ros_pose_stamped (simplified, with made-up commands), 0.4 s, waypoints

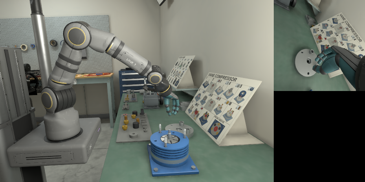R 533 77 114, 2 -2 -100, 84 54 1, 14, tips 12 26 104, 20 52 105, 6 52 106. Base. Camera 363 -629 368, 2 98 -20, 100 -2 -4
pose: {position: {x: 0.5335, y: 0.0771, z: 0.1138}, orientation: {x: 0.477, y: 0.879, z: -0.002, w: 0.013}}
gripper: {position: 0.0140}
thumb: {thumb_x: 0.0124, thumb_y: 0.0257, thumb_z: 0.1042}
index: {index_x: 0.0195, index_y: 0.0522, index_z: 0.1051}
middle: {middle_x: 0.0056, middle_y: 0.0523, middle_z: 0.1056}
base: {forward: 0.0000, left: 0.0000, turn_left: 0.000}

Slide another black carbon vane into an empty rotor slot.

pose: {position: {x: 0.4835, y: 0.2057, z: 0.1147}, orientation: {x: 0.242, y: 0.970, z: 0.003, w: 0.006}}
gripper: {position: 0.0145}
thumb: {thumb_x: 0.0123, thumb_y: 0.0252, thumb_z: 0.1046}
index: {index_x: 0.0195, index_y: 0.0523, index_z: 0.1051}
middle: {middle_x: 0.0056, middle_y: 0.0524, middle_z: 0.1056}
base: {forward: 0.0000, left: 0.0001, turn_left: 0.000}
